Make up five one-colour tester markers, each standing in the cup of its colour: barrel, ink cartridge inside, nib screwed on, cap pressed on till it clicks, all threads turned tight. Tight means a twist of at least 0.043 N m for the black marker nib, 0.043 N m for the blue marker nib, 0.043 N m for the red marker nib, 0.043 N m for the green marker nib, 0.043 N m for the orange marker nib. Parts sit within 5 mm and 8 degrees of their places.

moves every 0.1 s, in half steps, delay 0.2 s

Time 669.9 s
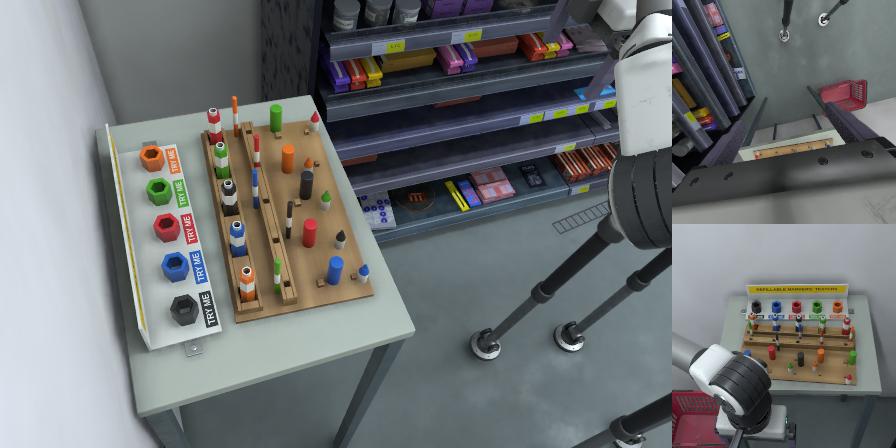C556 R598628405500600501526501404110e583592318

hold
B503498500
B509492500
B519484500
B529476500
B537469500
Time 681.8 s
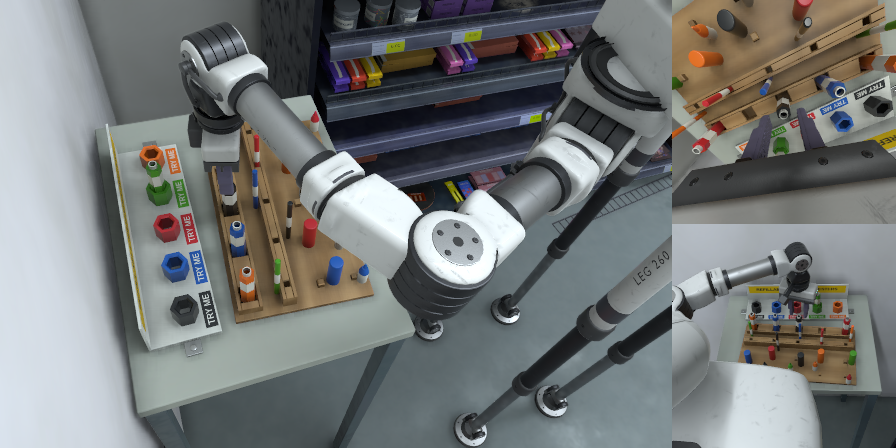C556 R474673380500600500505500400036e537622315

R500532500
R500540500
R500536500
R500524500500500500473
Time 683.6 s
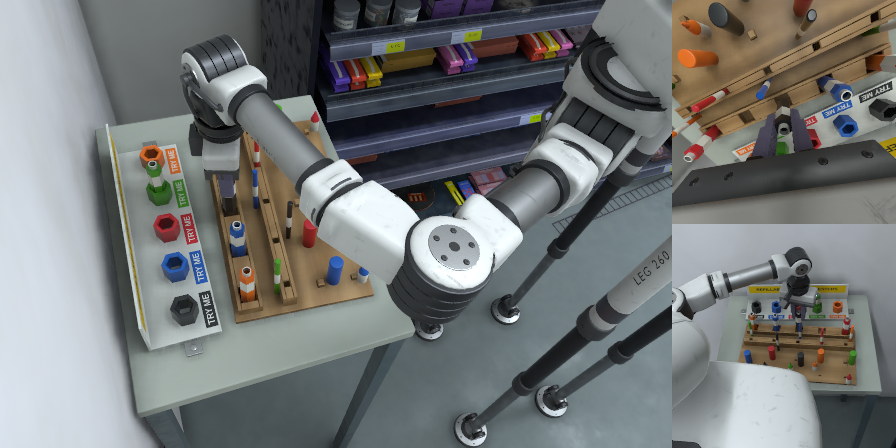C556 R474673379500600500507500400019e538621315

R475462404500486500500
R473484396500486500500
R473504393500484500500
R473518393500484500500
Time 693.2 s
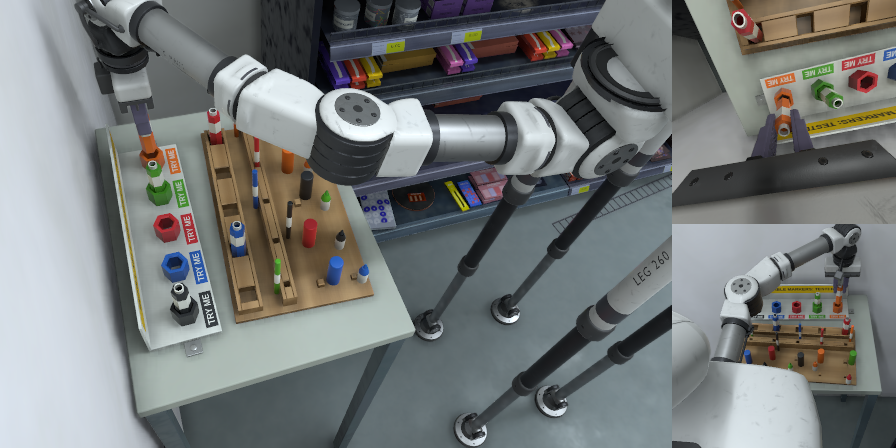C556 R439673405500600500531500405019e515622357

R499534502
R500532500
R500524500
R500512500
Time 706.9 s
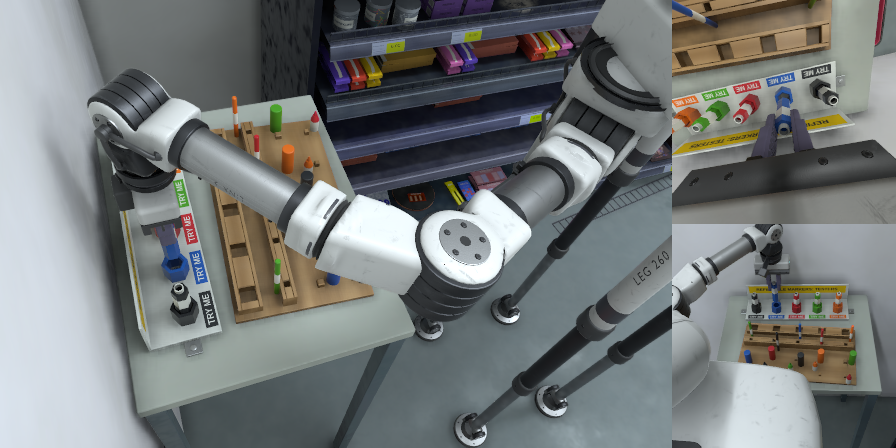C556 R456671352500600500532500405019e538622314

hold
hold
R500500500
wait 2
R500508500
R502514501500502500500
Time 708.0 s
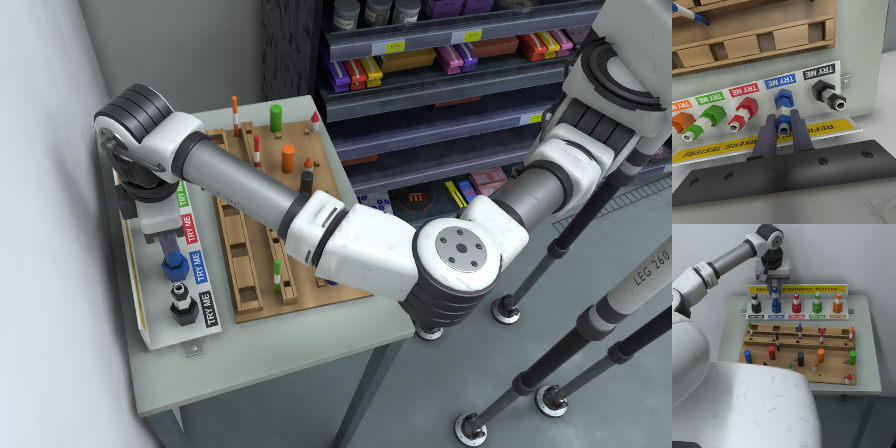C556 R456675352500600500531500405019e538624314

R500532500
R500524500
R500512500
R500504500
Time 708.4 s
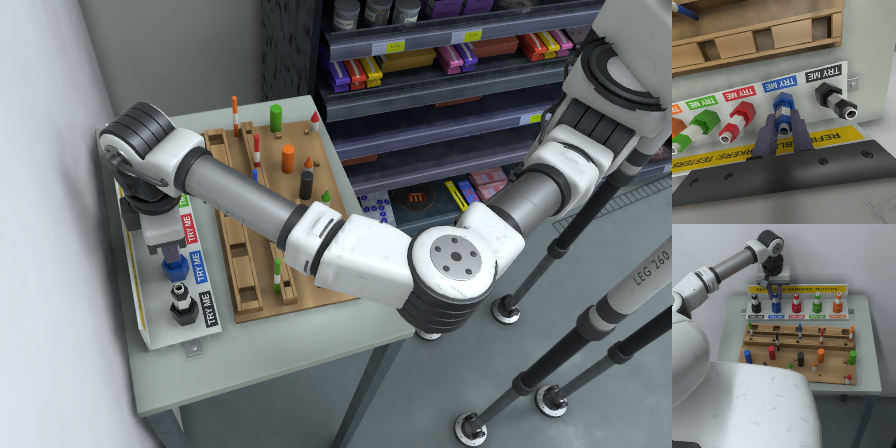C556 R456681352500600500531500405019e539627314

hold
hold
R500500500500500500517
hold
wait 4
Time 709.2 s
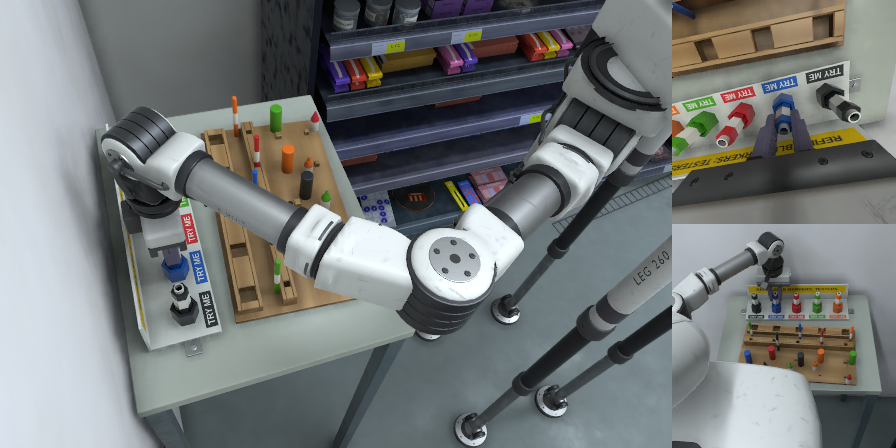C556 R456682352500600500531500405032e539627314

hold
hold
hold
hold
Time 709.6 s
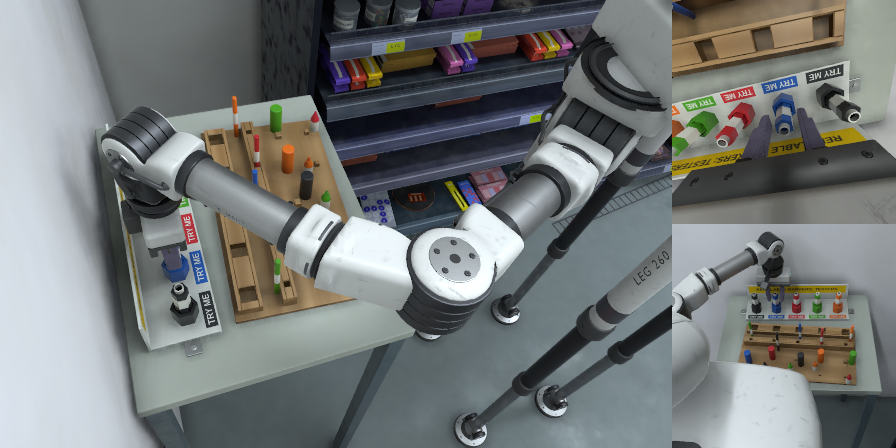C556 R456682352500600500531500405036e539627314

hold
hold
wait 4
R502488501
R503470502
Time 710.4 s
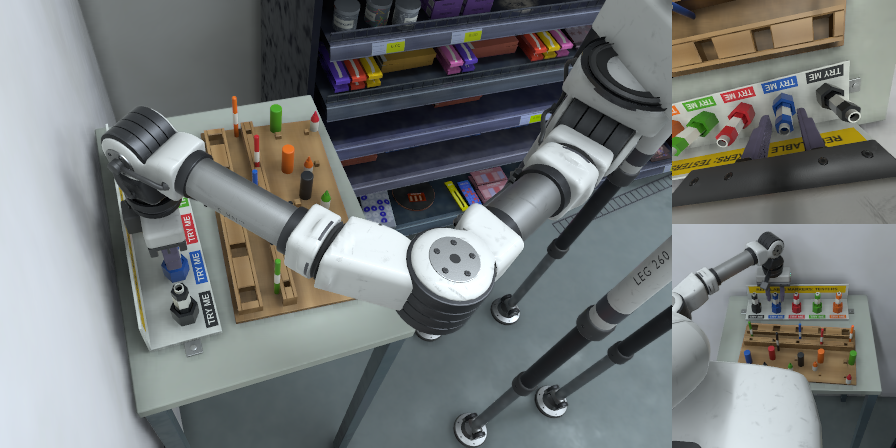C556 R456682352500600500531500405036e539627314

R515446506
R531432512500500500486
R553432522
R569444531e532480476
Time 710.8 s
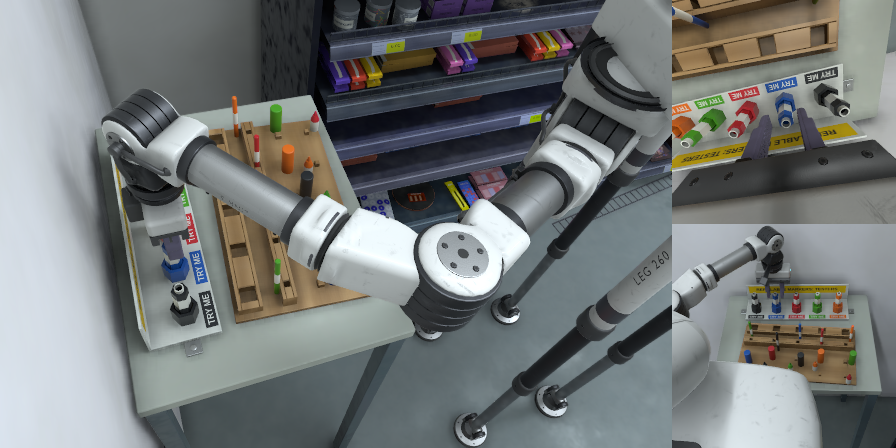C556 R460672353500600500531500405036e540622312

R582462536
R588478538
R591492542
R591502542
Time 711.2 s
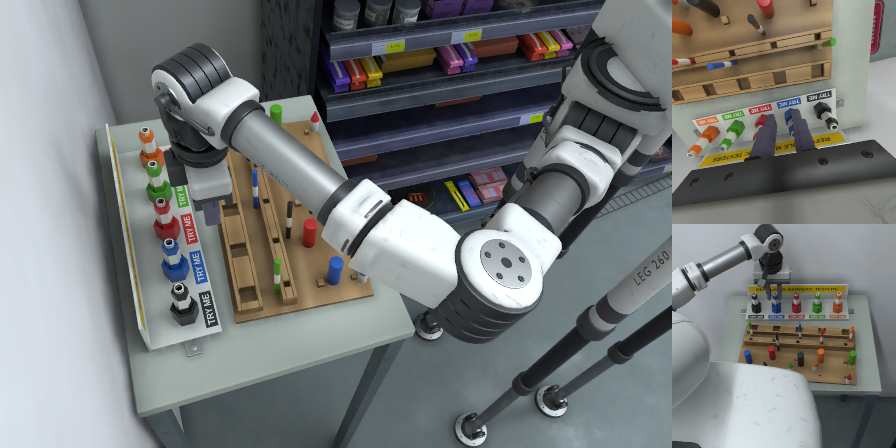C556 R476663360499600500531500405022e548618307

R589516540
R582524536
R559530527501498498500
R533530516
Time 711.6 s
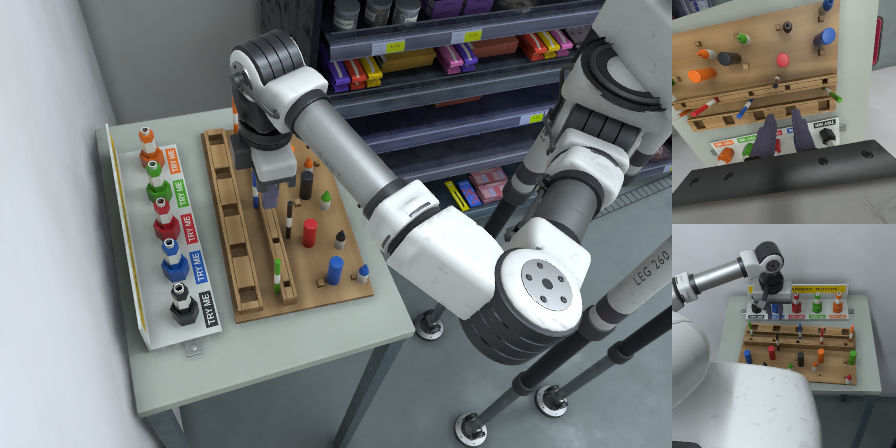C556 R495666368499600500531500405022e555619302

R513524506
R503512502
R500504500
hold
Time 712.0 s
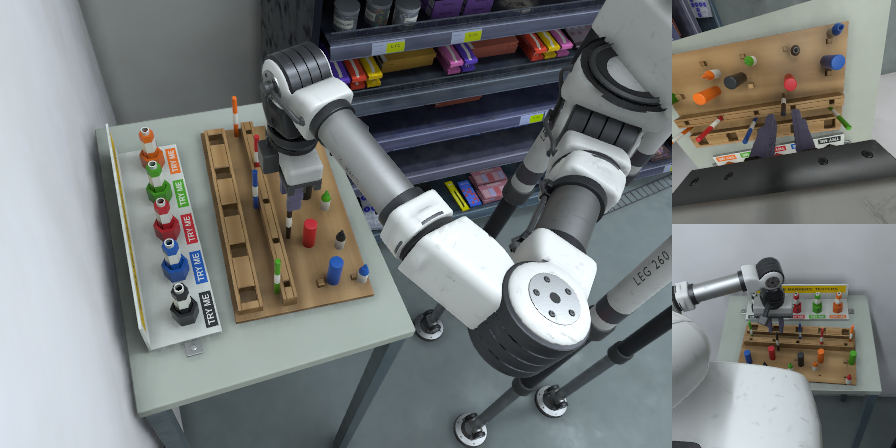C556 R499670370500600500532500405022e556621301

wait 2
R500510500
R499518502
R499524502
R499522502500500500484
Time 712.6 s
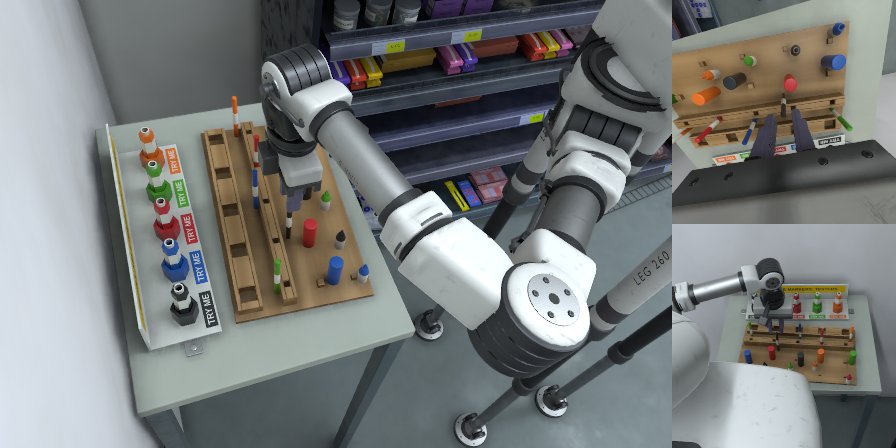C556 R499672370500600500532500405022e556622300

R500516500
hold
hold
hold
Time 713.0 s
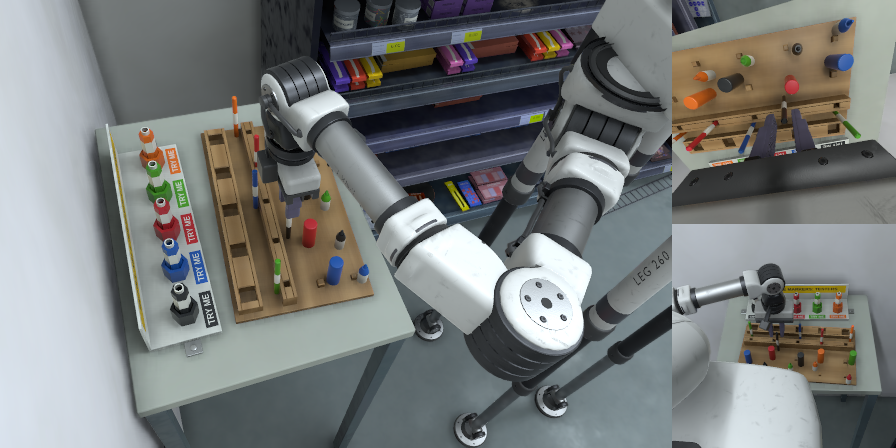C556 R499676370500600500532500405022e556624300

hold
hold
R500500500500500500497
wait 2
R500486500
R500466500
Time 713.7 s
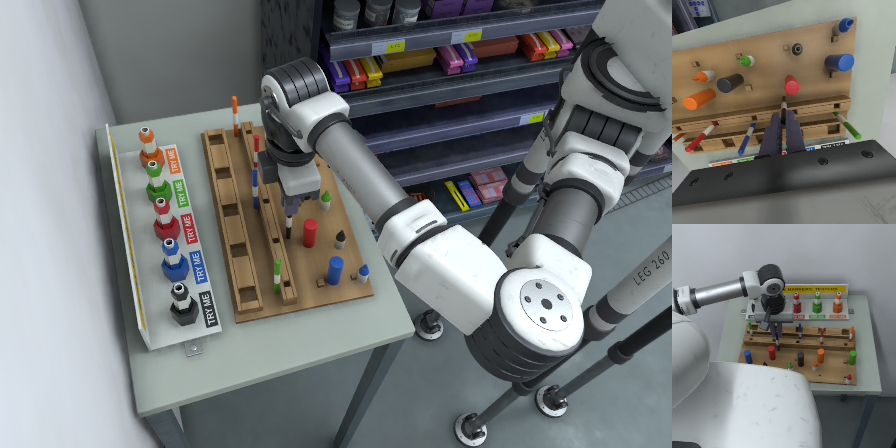C556 R499676370500600500532500405007e556624300

R496436495
R489414488
R476406476e505438511
R464410465e510424514
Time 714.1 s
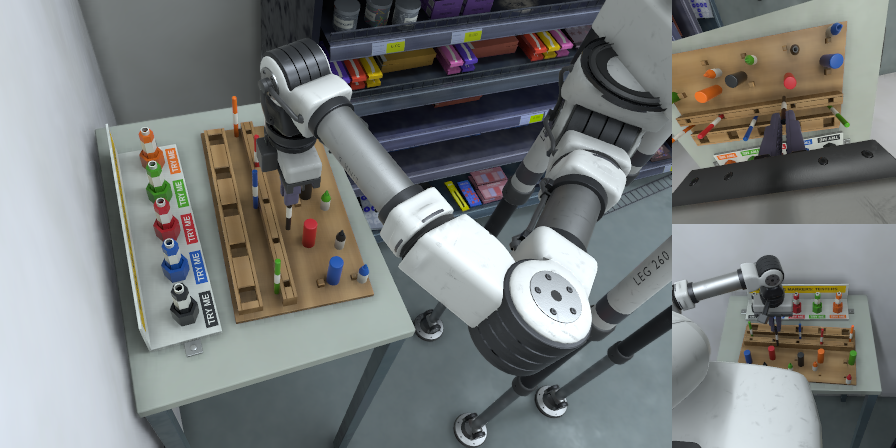C556 R498664369500600500532500405007e557618301

R451422451
R440436439
R432456430
R427472427
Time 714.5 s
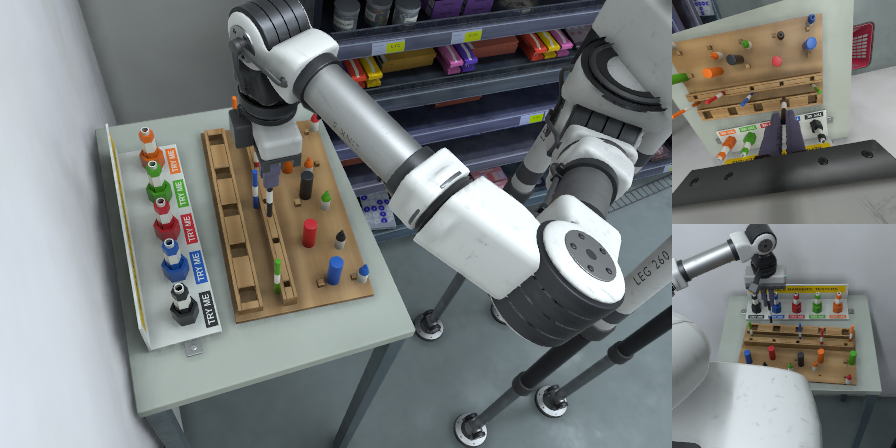C556 R488647360500600500532500405007e557607304

R426488424
R426500424
R428516425
R434526434
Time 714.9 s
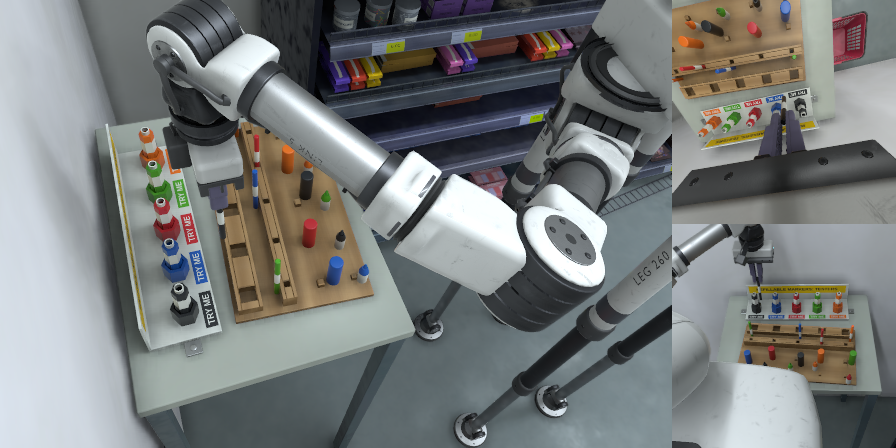C556 R472643344500600501532501405007e552607307

R455534453
R477534477
R491524491
R497512498
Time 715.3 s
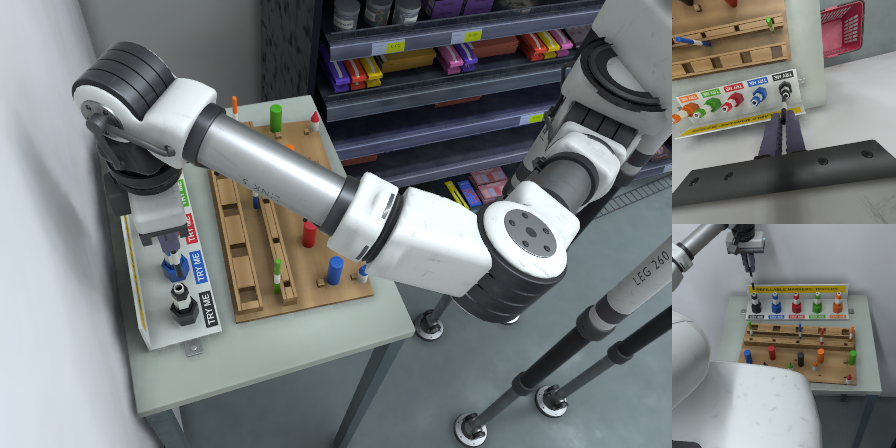C556 R462649334500600500532500405007e547610309

hold
hold
hold
hold
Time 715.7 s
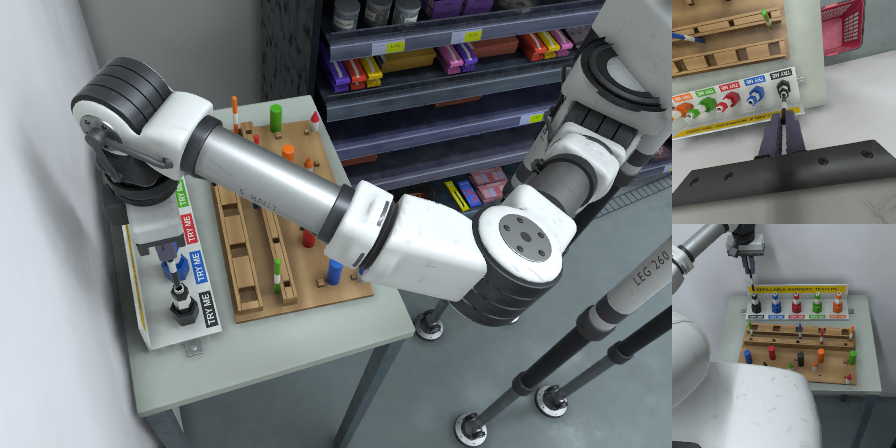C556 R462650334500600500532500405007e547611309

hold
R502506501
R502514501
R502518501
R500520500
R500526500
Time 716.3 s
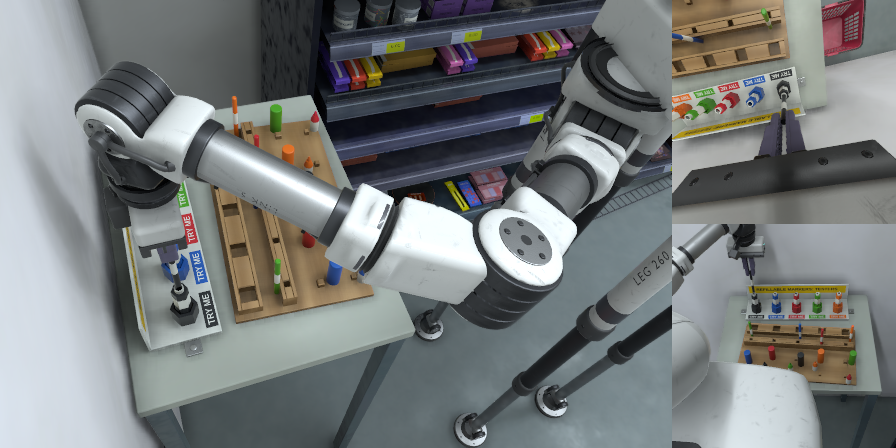C556 R462652334500600500532500405007e548612309

R500536500
R500552500
R500566500
R500568500
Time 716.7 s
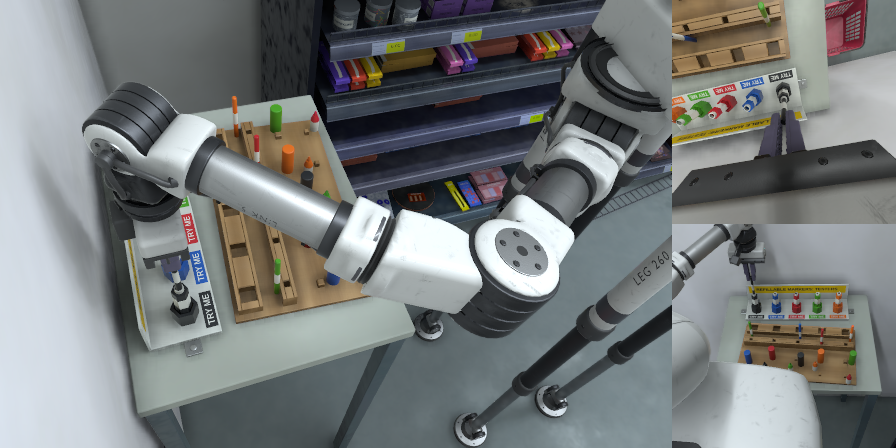C556 R462660334500600500532500405007e548616307

R500558500
R500540500
R502524501
R500510500
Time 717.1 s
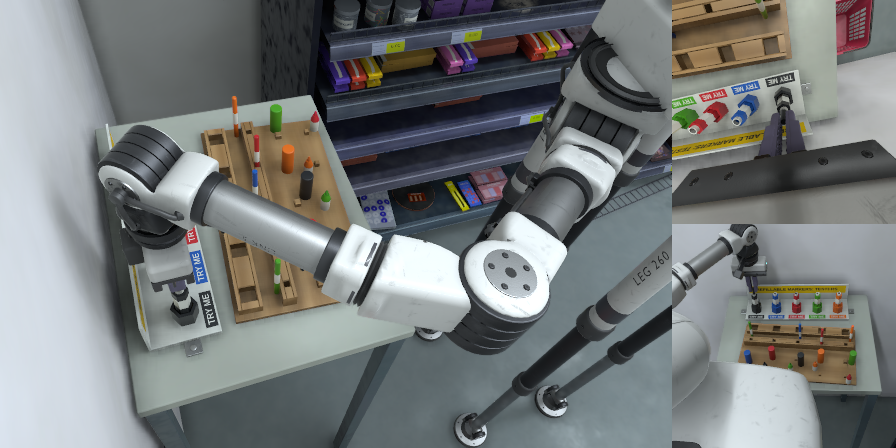C556 R462672334500600500532500405007e548622306

R500504500
hold
R500500500
R500500500500500500515
hold
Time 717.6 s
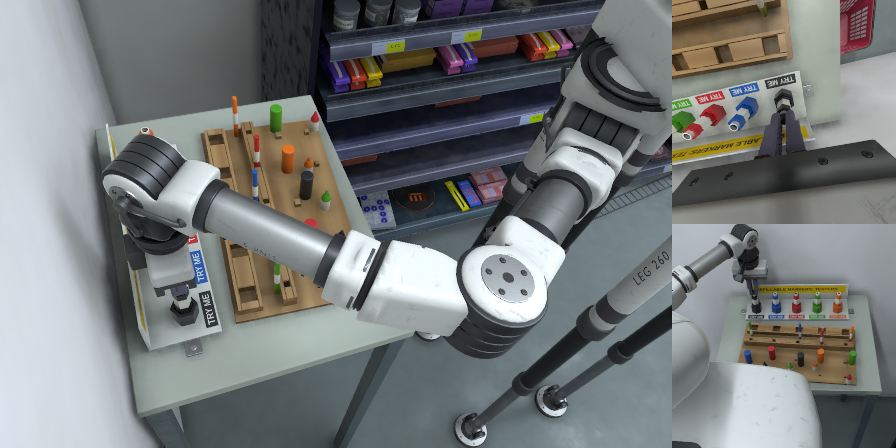C556 R462674334500600500532500405007e548622306

hold
hold
hold
hold
hold
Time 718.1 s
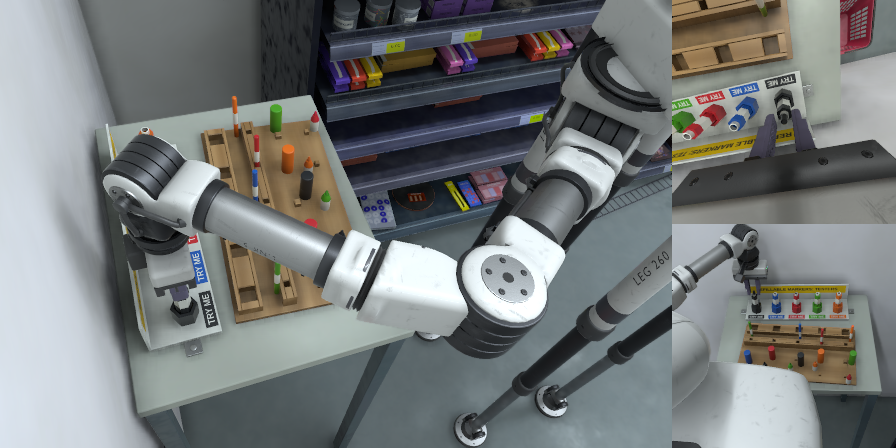C556 R462674334500600500532500405022e548622306

hold
hold
R504486501
R517472504
R542460513
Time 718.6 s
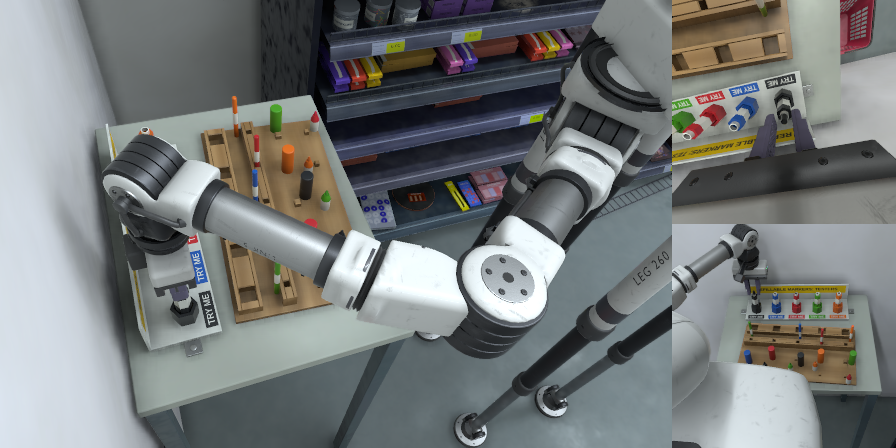C556 R462674334500600500532500405022e548622306

R569456524
R589464530
R596478533
R599498533
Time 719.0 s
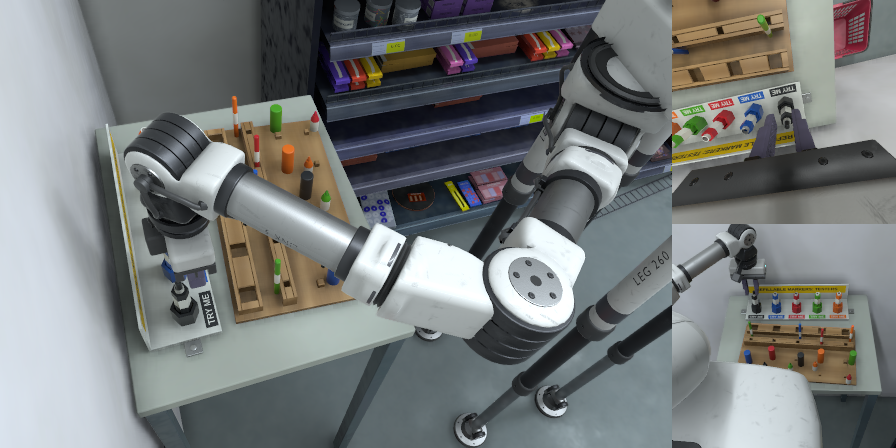C556 R473665337499600500532500405022e557617301

R593514531
R566528524
R534534514
R513528506
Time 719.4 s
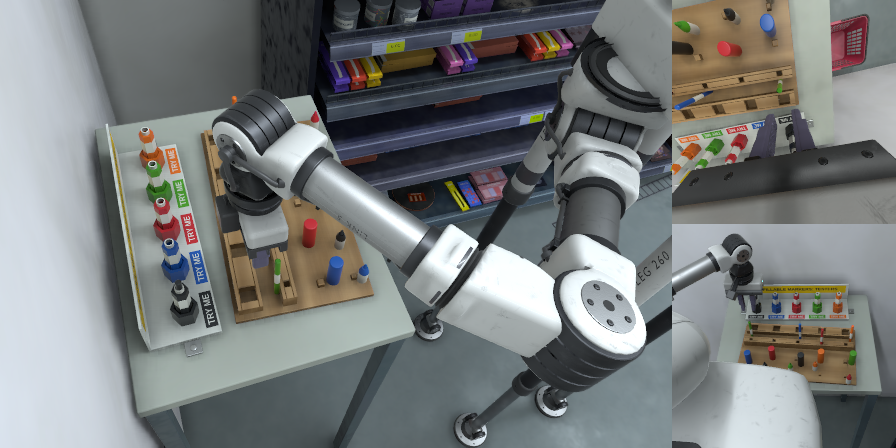C556 R493666344499600500532500405022e569618295

R504516501
hold
hold
hold
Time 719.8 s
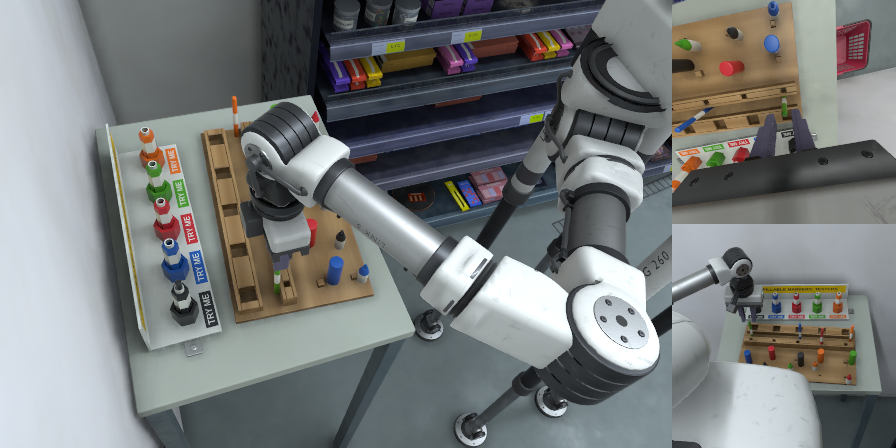C556 R495670345500600500532500405022e570620294

R500510500
R503520500
R503524500
R500522500500500500484
R500516500
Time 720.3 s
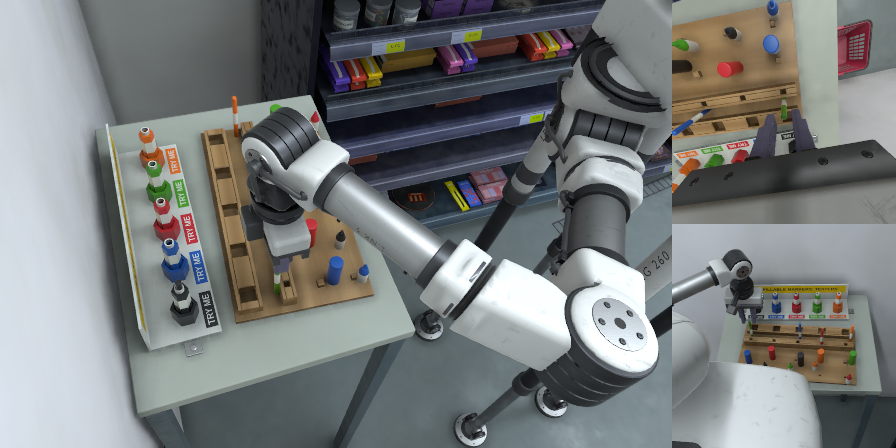C556 R496673345500600500532500405022e571621294

hold
hold
hold
hold
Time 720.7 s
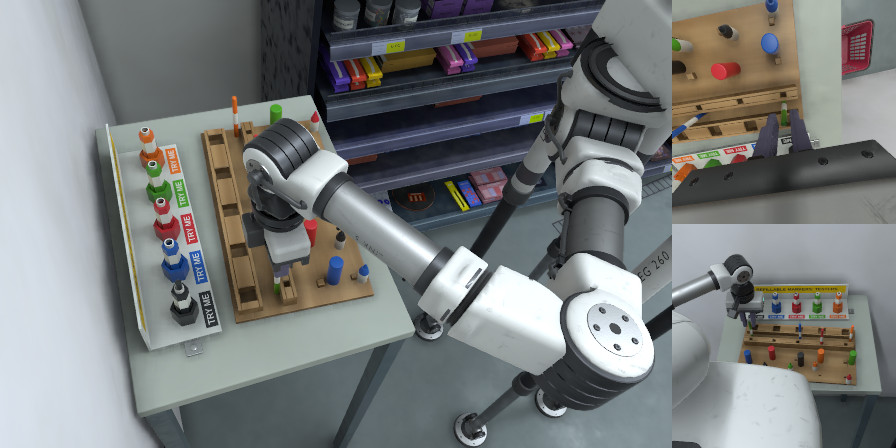C556 R496676345500600500532500405008e570622294

hold
R500500500500500500497
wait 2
R499484502
R494464505
R476440520
R455428537
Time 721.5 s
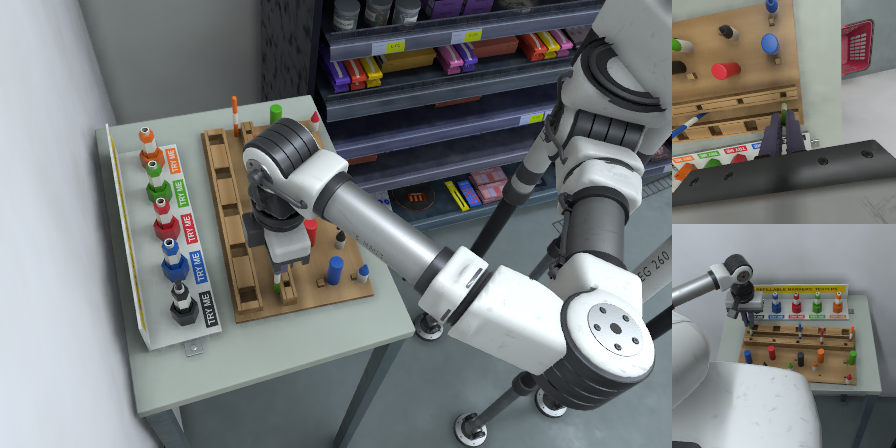C556 R495674345500600500532500405007e570621294

R436428553
R426438560
R421448564
R417454566
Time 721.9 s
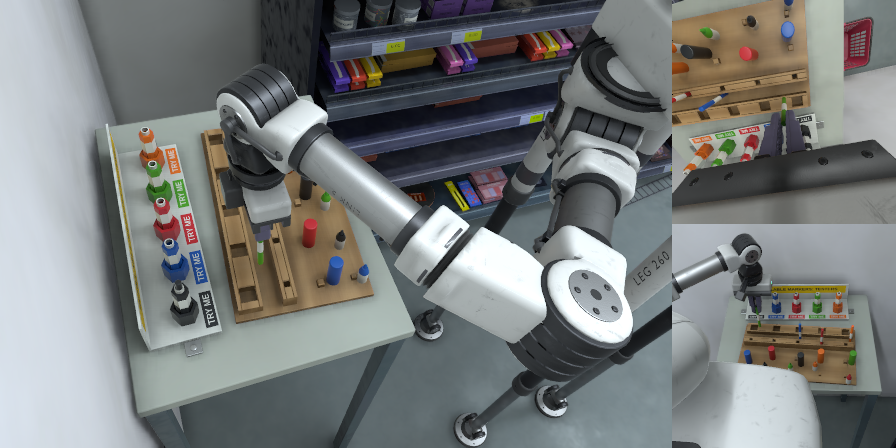C556 R485659353500600500532500405007e556613303

R416460568
R415466569
R413472571
R413476571
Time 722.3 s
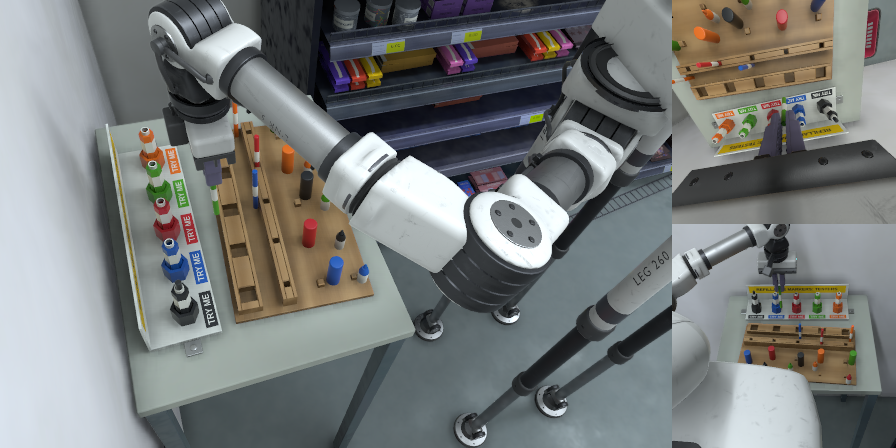C556 R468650368501600500532500405007e538608319

R415488569
R421500564
R445518544
R471528521
